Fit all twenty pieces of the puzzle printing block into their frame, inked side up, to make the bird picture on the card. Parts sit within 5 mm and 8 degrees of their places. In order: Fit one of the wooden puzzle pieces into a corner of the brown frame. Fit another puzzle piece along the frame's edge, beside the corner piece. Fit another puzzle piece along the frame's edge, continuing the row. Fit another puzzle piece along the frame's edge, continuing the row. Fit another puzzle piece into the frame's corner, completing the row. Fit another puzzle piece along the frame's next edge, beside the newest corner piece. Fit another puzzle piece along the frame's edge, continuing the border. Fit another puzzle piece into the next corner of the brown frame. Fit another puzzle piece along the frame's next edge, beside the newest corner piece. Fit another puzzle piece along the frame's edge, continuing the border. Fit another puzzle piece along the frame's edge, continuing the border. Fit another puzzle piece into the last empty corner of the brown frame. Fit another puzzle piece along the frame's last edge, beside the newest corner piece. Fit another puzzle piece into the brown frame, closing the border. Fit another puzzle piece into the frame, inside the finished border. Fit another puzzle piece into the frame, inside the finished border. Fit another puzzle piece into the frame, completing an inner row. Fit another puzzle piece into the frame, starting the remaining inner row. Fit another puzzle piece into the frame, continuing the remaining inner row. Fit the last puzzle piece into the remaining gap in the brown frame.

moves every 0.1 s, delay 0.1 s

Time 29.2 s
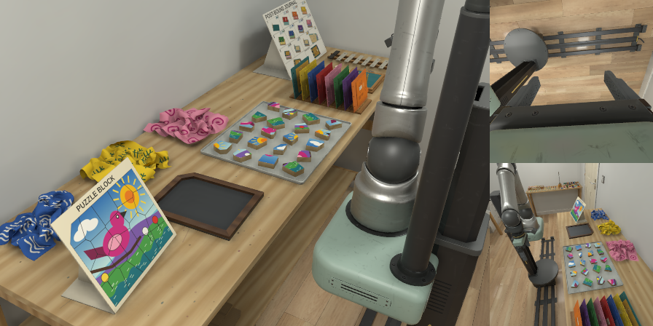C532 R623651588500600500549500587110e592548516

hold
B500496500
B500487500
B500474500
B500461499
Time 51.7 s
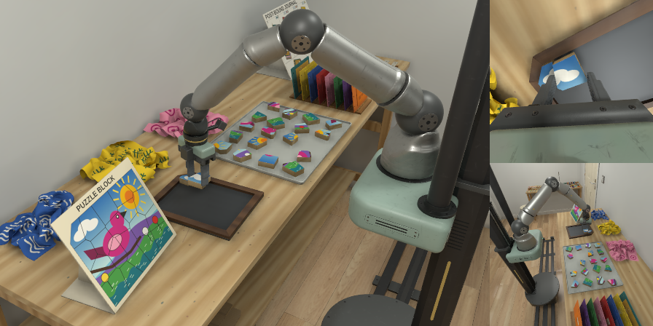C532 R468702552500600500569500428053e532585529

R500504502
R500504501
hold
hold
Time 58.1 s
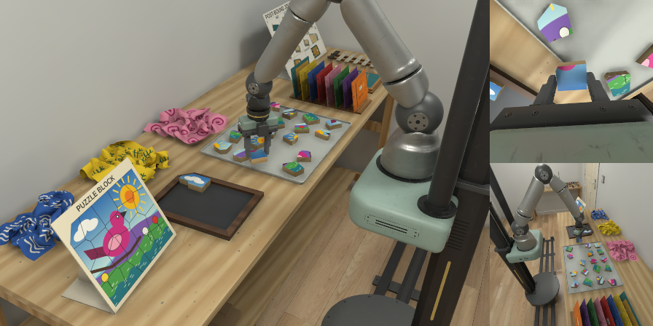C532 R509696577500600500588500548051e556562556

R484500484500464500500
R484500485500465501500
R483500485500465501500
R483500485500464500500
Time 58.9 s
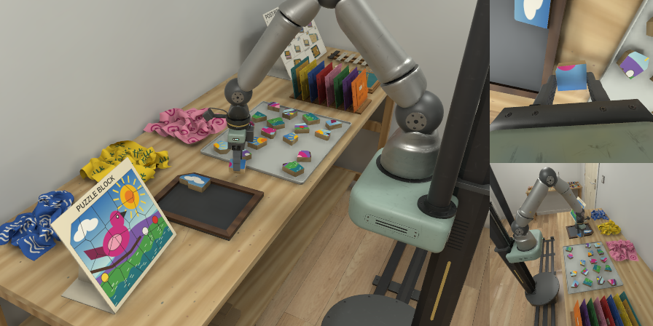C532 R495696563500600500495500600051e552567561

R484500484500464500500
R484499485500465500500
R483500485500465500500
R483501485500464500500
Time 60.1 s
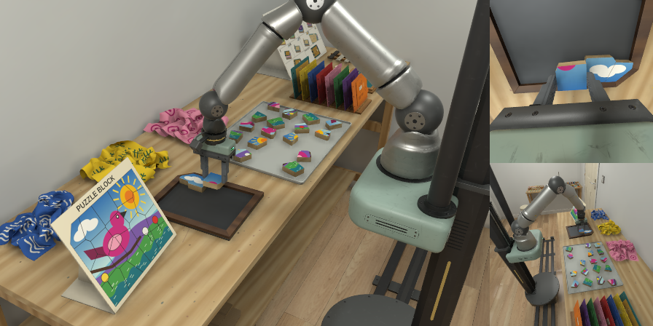C532 R481699549500600500409500542051e544577565

R500500500
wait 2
R499502501
R499505501500499500500
R499505501
R500504500
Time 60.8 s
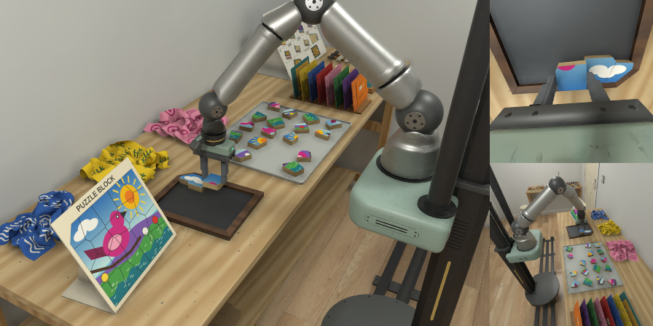C532 R480700549500600500409500542051e543578566

R500504500
R500505500
R500505500
R500504501
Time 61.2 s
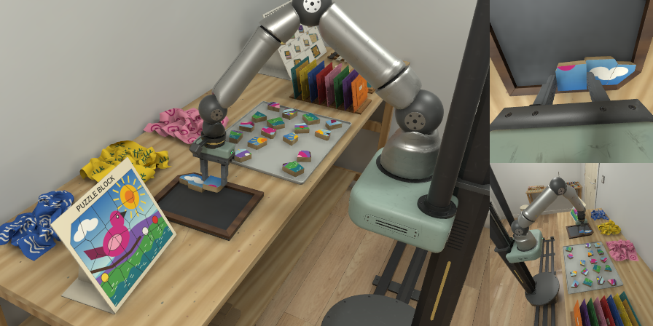C532 R480702550500600500409500542051e542579566

R500504501
R500504501
hold
hold
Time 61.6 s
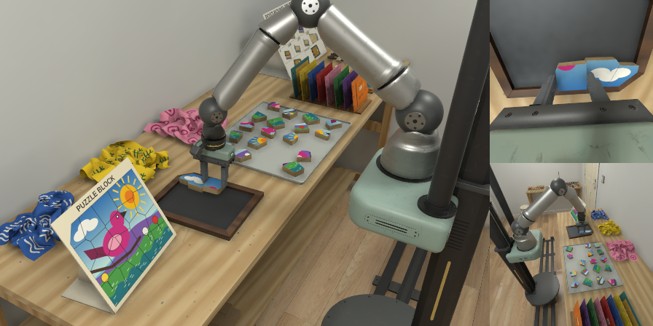C532 R480704550500600500409500542051e541580566

R499500500
hold
hold
R500500500500500500510
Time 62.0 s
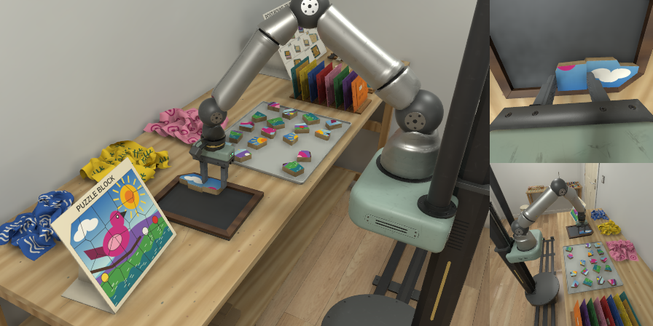C532 R480704550500600500409500542051e541580566

R500500500500500500509
hold
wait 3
R500497500
R500493501
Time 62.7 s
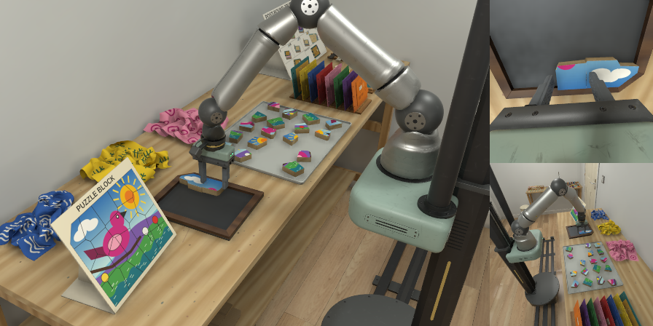C532 R480704550500600500409500542060e541580566

R501487502
R503484505500501499500
R509487517500503499500
R516491531500505500500
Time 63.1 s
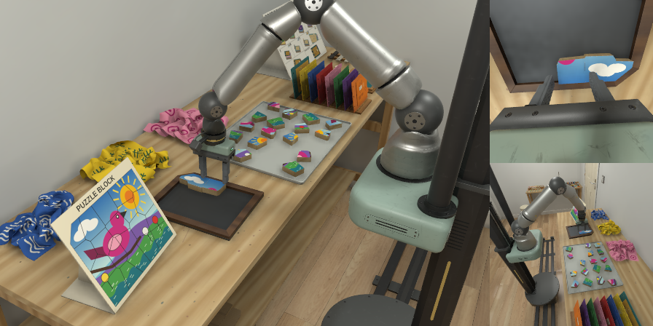C532 R481698552500600500410500543060e545576567

R521496542499506500500
R524499548500506500500
R526500551500507500500
R526499551500507500500
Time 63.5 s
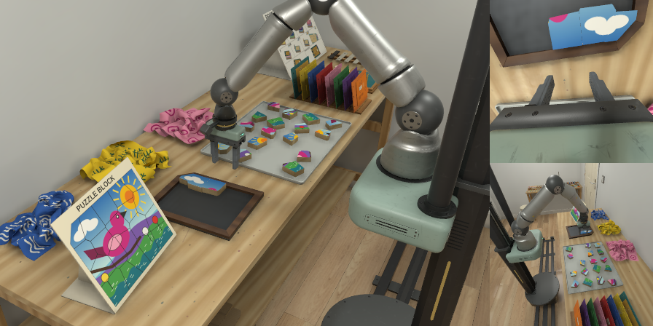C532 R490697571500600500414500551060e554572577

R526500551500507500500
R526501551500507500500
R526500551500507500500
R526500551500507500500
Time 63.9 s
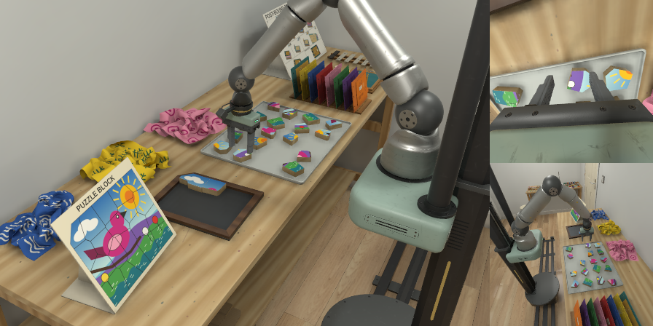C532 R502697594500600499420500560060e564572586

R525501549500507500500
R523502545500507500500
R517504533500505500500
R510506521501503500500e507507512
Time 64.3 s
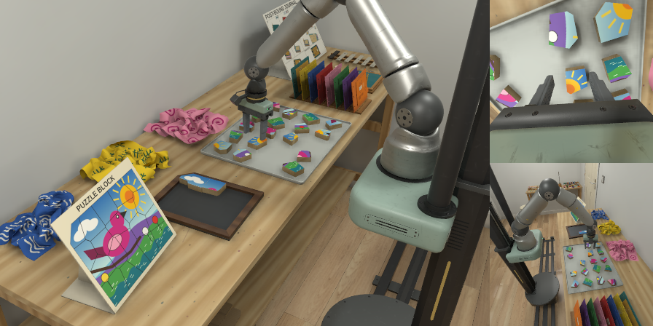C532 R512697615500600499427500568060e571573594

R504505510e503505507
R501503503e499502502
hold
hold
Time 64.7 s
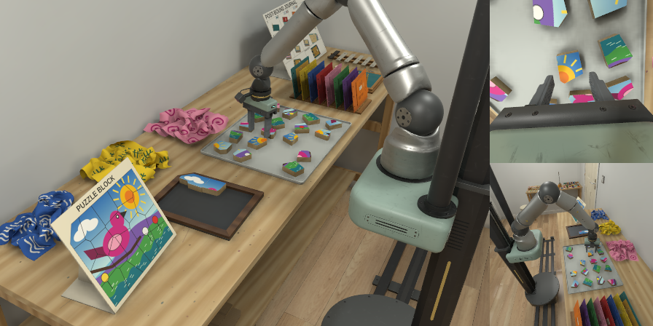C532 R514699619500600500428500569060e572574596

hold
R500505500
R500511500
R500514500
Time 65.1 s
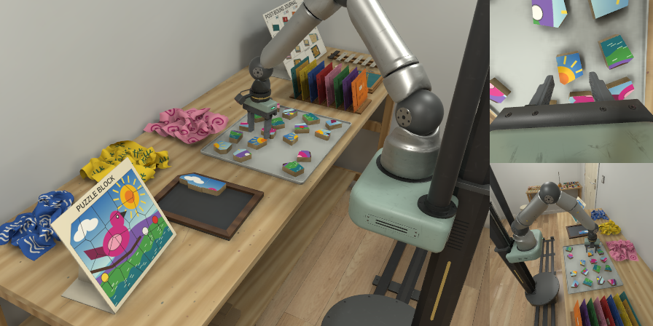C532 R514701619500600500428500569060e571576597

R500513500
R500510500
R500507500500500499500
hold
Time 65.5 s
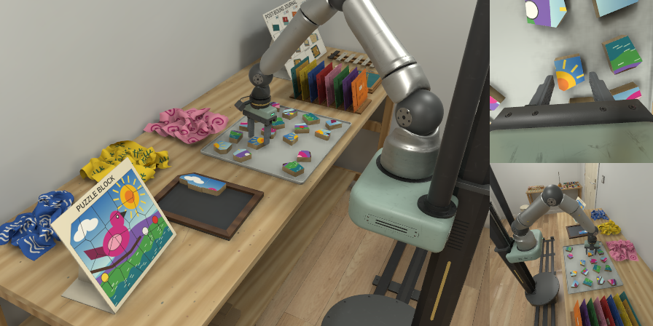C532 R514706619500600500428500569060e569579598

hold
hold
hold
R500500500500500500482
hold
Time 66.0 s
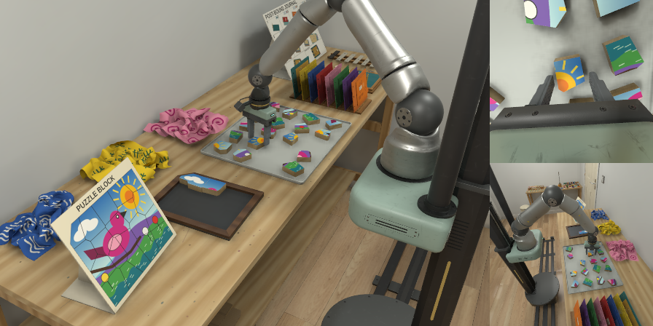C532 R514706619500600500428500569057e568579598

hold
hold
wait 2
R500496500
R500491499
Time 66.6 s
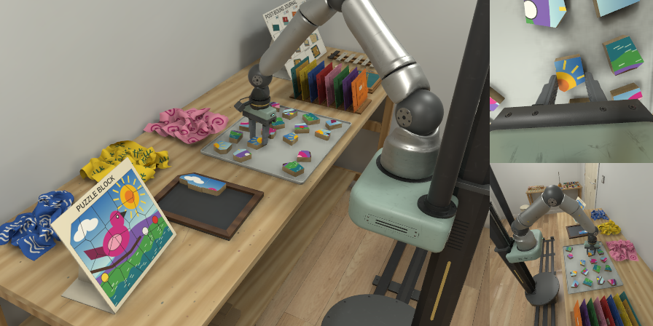C532 R514706619500600500428500569045e569578598

R500483498500501500500
R498479494500503500500
R495482481499510500500
R491489466499518500500
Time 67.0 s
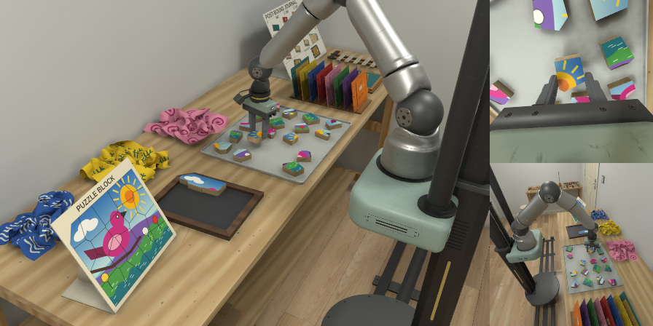C532 R513698615500600499433501575045e570573593

R487494454500524500500
R485498446500528500500
R485500444500530500500
R485500444500531500500
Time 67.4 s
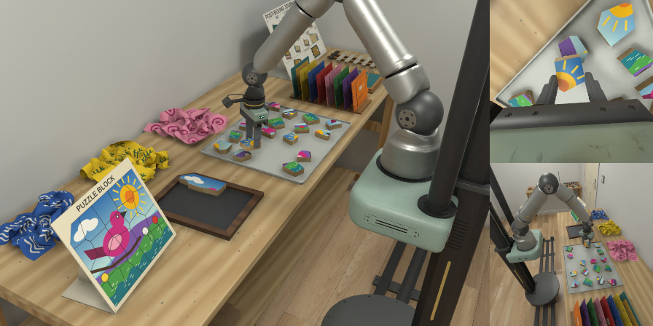C532 R507696592500600500469500595045e562567578

R485500443500531500500
R485500443500530500500
R485500444500530500500
R484500444500531500500
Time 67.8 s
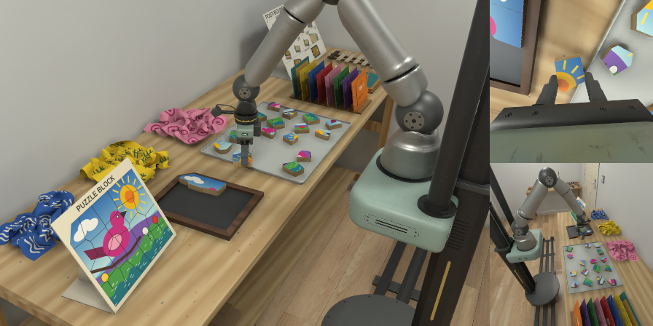C532 R500696567500600500515500599045e554565560

R485501445499530500500
R486503449499527500500
R490505463500520500500
R494507477500513500500
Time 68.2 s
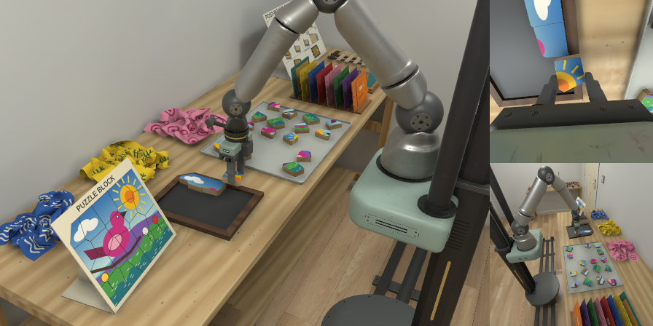C532 R495698545500600500552500585045e548566544

R497506490
R499504497500502500500
hold
hold
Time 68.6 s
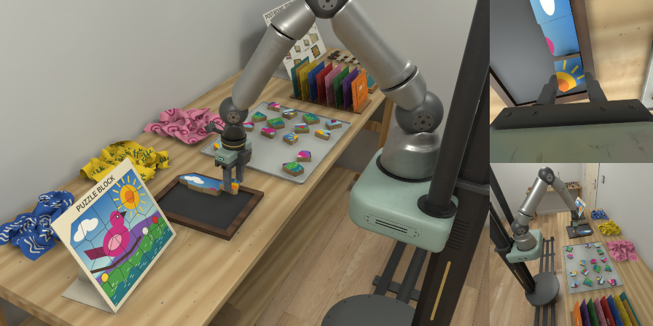C532 R494700543500600500557500582045e547567542

hold
R500501501
R501503501
R501505500
R500505500
R500505500
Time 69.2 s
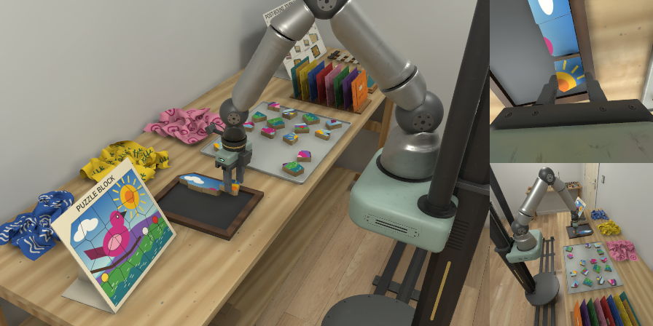C532 R494701543500600500557500582045e546568542

R500506500
R500506500
R500506501
R500505501
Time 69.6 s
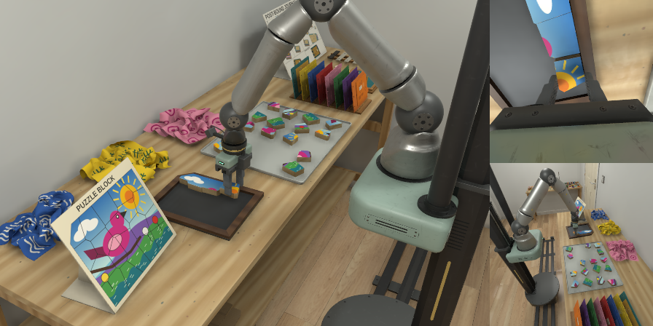C532 R494704543500600500557500582045e544570543

R499505502
R499504502
hold
hold
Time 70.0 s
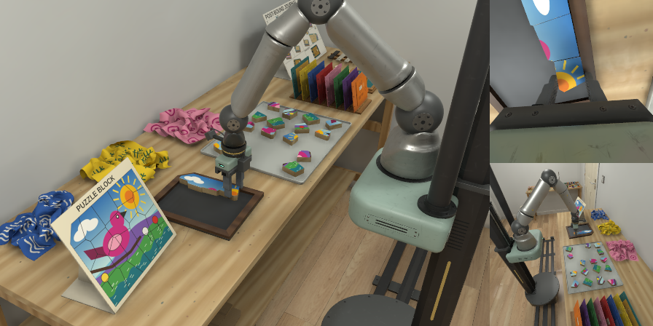C532 R494706544500600500557500582045e543571543

R500501500500500500515
hold
hold
hold
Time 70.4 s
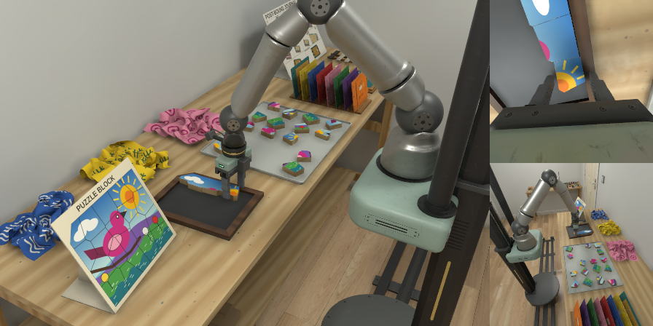C532 R494706544500600500557500582060e543571543

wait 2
R501496500
R501491500
R501484502
R503480506500501500500
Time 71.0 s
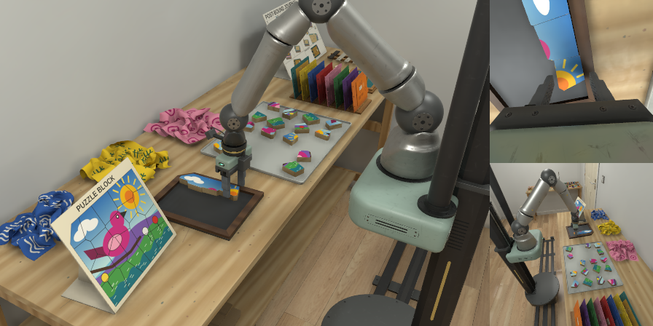C532 R494703544500600500557500582060e546568543

R510483518500504500500
R518489531500506500500
R524495543500508500500
R528498550500510500500
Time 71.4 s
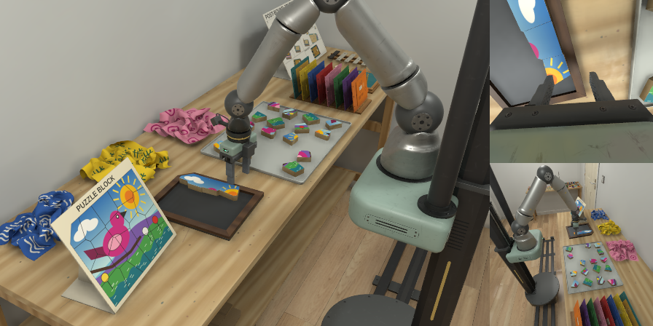C532 R500697554500600500563500578060e552563549

R530500553500510500500
R531500553500510500500
R530500553500510500500
R530500553500510500500
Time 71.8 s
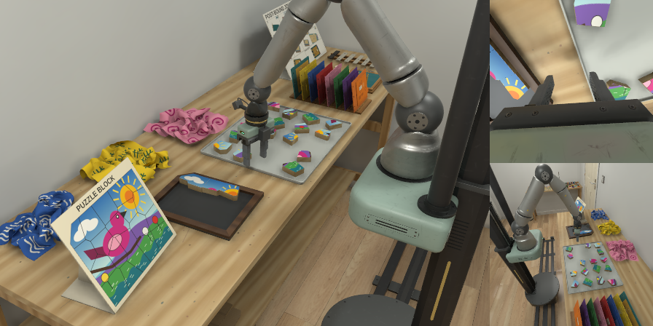C532 R513696577499600500574501567060e559561561

R530500553500510500500
R530500553500510499500
R530500553500510499500
R530501553501510500500
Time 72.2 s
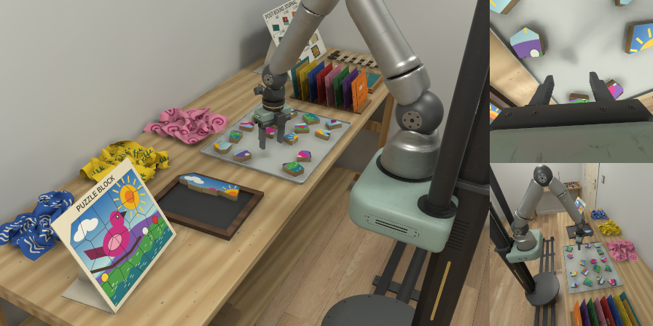C532 R526696601500600500583500555060e566562573

R530501551501510500500
R527502547500509500500
R520504535500507500500
R512506522500504500500
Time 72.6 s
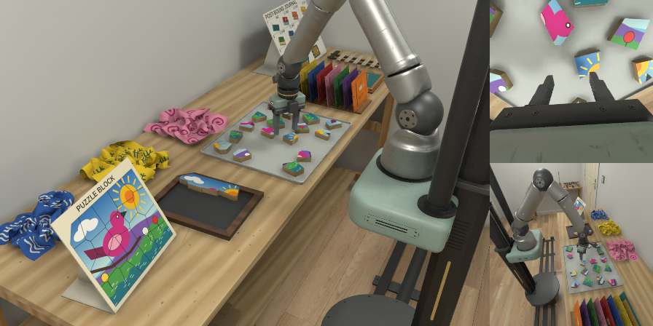C532 R538697623500600500591501542060e571565583

R505505510501502500500
R502503503
R500501500
hold
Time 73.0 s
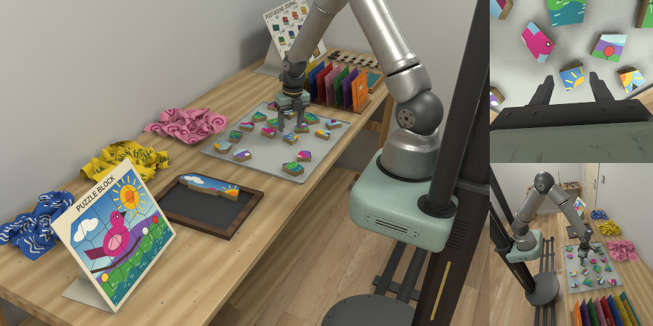C532 R540699627499600500592500540060e571566585

hold
hold
R500505499
R500510499
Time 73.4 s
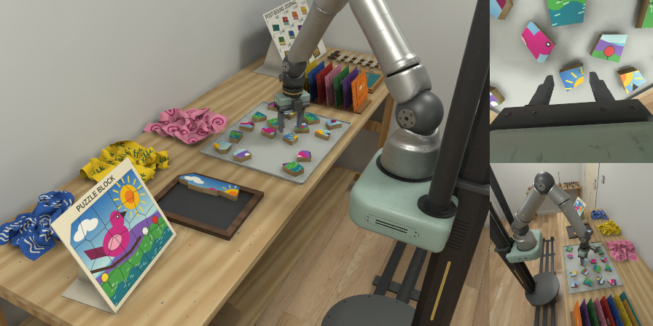C532 R540700627500600501592500540060e571566585

R500513500
R500513500
R500510500
R500507500
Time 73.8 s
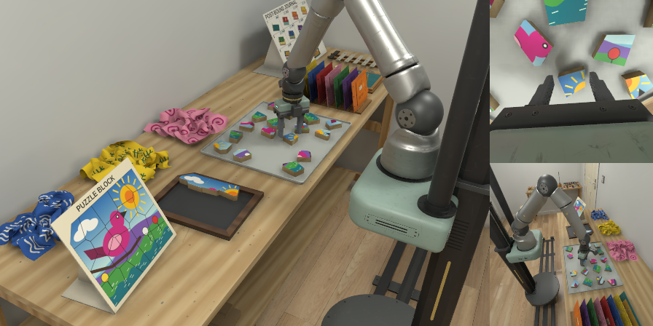C532 R540705627500600500592500540060e569570588

hold
hold
hold
R500500500499500499483
hold
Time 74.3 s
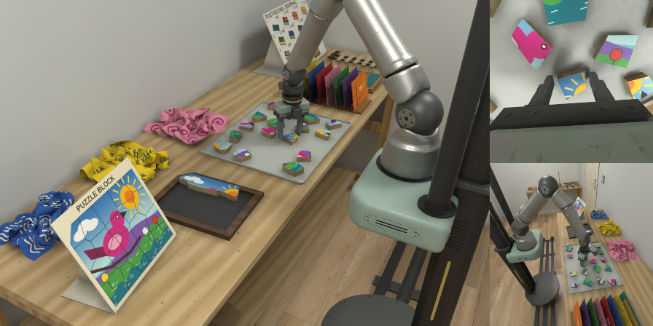C532 R540706627500600500592500540060e568570588

R500500500500500500500
R500500500
hold
hold
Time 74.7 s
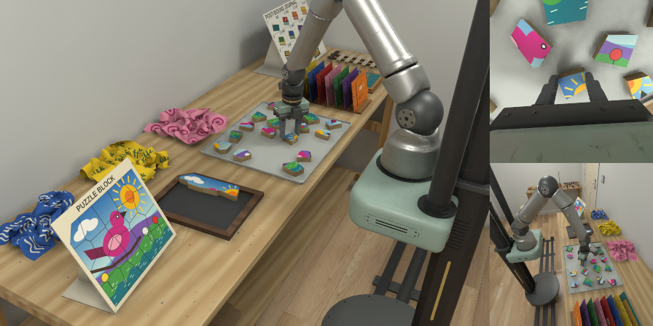C532 R540706627500600500592500540047e568570588

R500496500
R500491500e507494497
R499483499500499500500
R499479497500496500500
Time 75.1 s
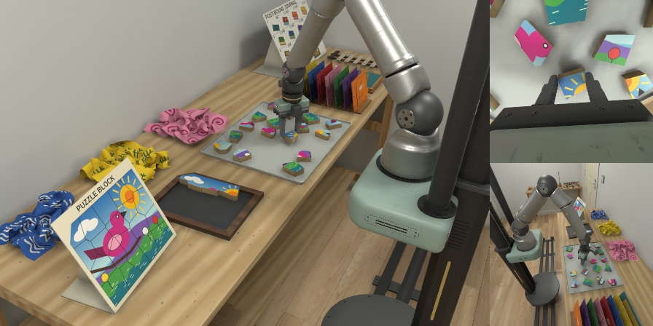C532 R540702627500600500591500540047e571568587

R496482489500488500500
R493488482500479500500
R490494476500471500500
R488498471500466500500
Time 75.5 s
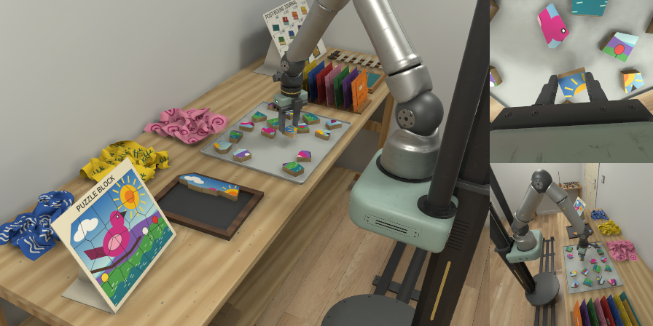C532 R537696619500600500575500566047e573563582

R487500469500464499500
R487500469500464499500
R487500470499465500500
R487500470499464500500
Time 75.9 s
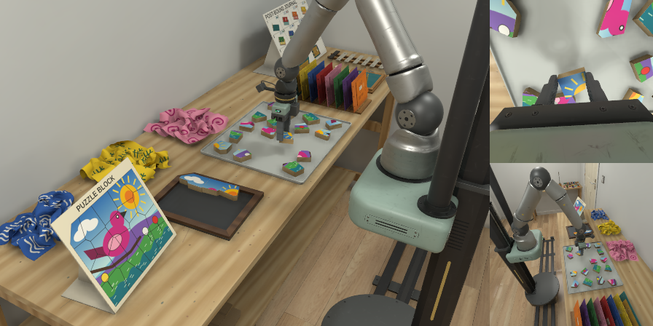C532 R532696606500600500529500596047e573561579

R487500470500464500500
R487501469500464500500
R487500469500465500500
R488500470500465500500
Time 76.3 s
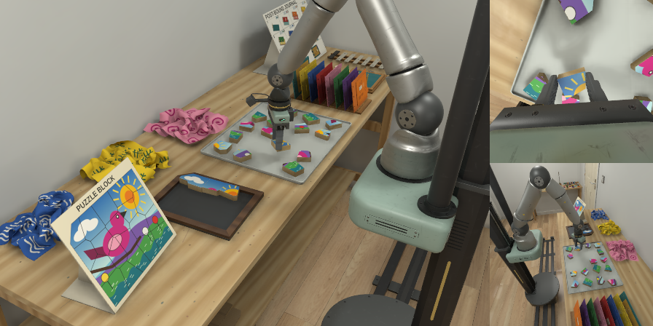C532 R526696592500600501474500597047e571561576

R487500470500464500500
R487500470499464500500
R487500469499465500500
R488500469500465500500
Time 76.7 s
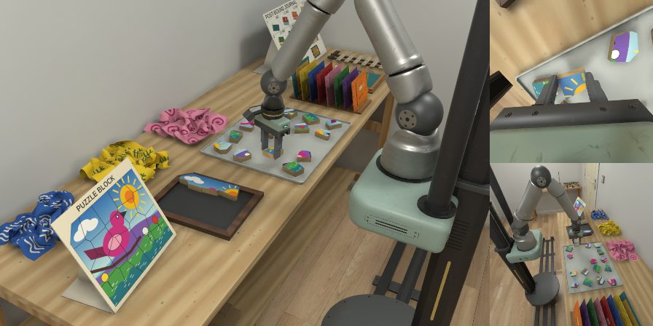C532 R521696578500600500427500568047e569561575

R487500469500464500500
R487500470500464500500
R487500470500464500500
R487500469499464500500
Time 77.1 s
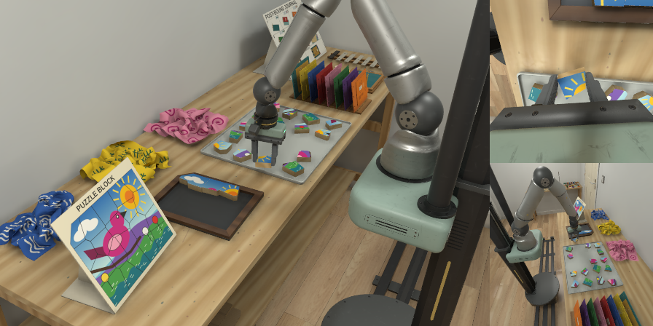C532 R515696565500600501402500519047e565563573

R487500470499465500500
R488500470500465501500
R487500469500464501500
R487500470500464500500
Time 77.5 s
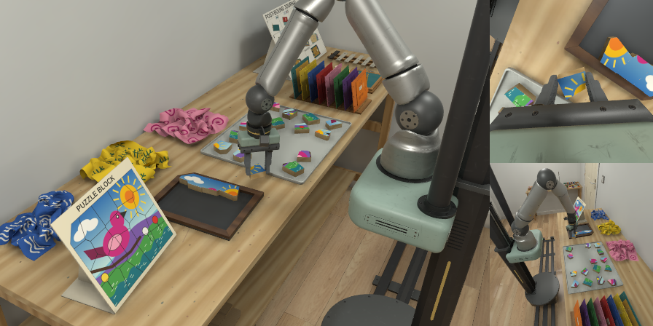C532 R510696551499600500407500464047e561566573

R488502471500466500500
R489503473500468500500e485513504
R491505480500476500500
R494507488499486500500
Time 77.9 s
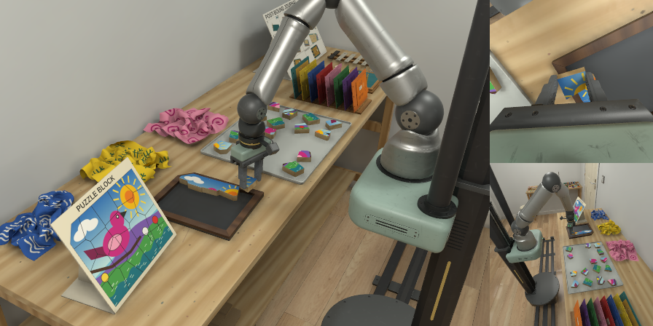C532 R505698540500600500433500426047e554571574

R498506494500493500500
R500504498
hold
hold
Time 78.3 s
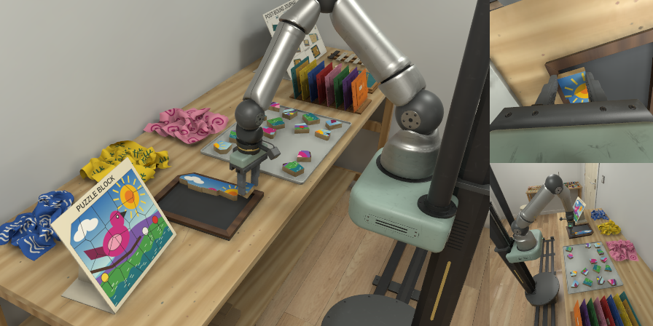C532 R504699538500600500438500422047e552573574

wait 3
R499502500
R499504500
R499505500
R500506500
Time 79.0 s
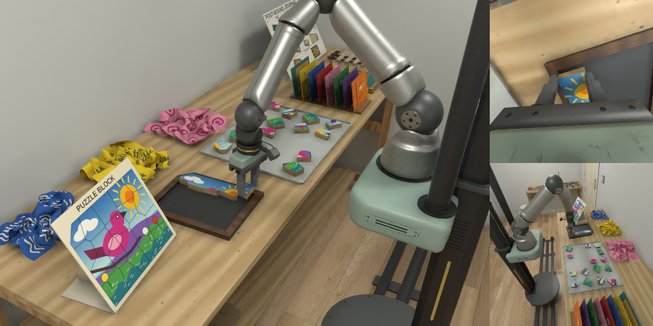C532 R504701538500600500438500422047e551574574

R500506499
R500505499
R500505500
R500506501
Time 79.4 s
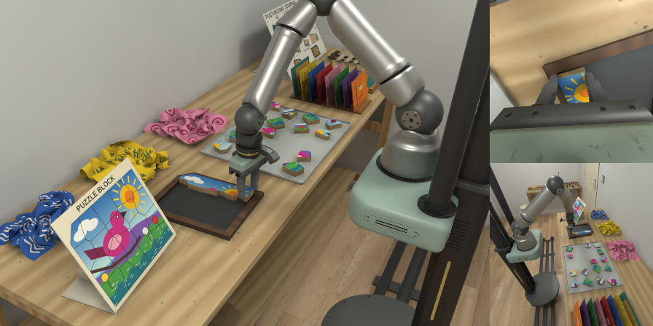C532 R504703538500600500438500422047e550575573

R501506501
R501505501
R501503500
hold
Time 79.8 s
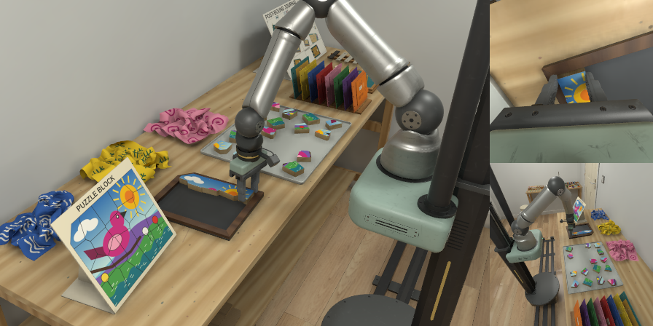C532 R504705538500600500438500422047e549576573

hold
hold
R500500500500500500520
hold
hold
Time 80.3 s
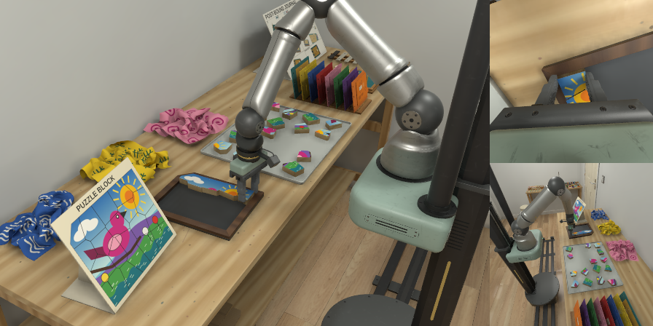C532 R505705538500600500438500422061e549576573

hold
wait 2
R500497500
R500492500
R500485501500501500500
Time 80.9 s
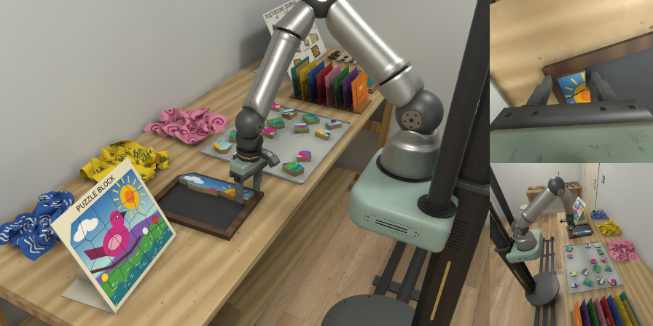C532 R504704538500600500438500422067e550575573

R499480503500504500500
R497483510500512500500
R495489517500520500500
R494495523500528500500
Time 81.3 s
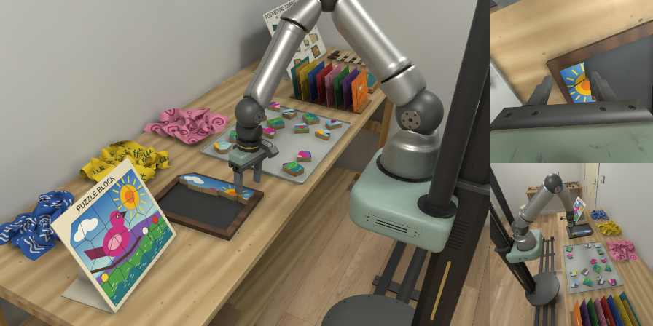C532 R504697541500600500428500431067e555571574

R492499526500533500500
R491500529500535500500
R492500529500535500500
R492500528500535500500
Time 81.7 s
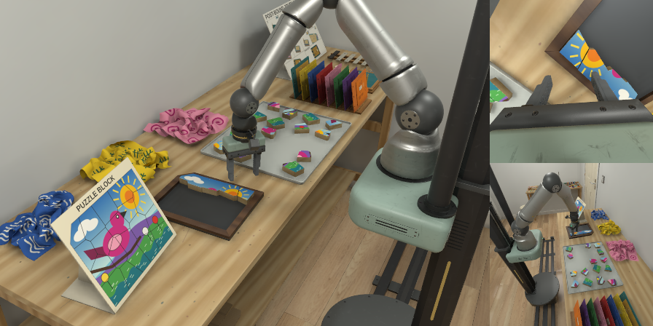C532 R500696553500600500403500475067e556570575

R492500528500534500500
R492500528500534500500
R492500528500535500500
R492500528500535500500
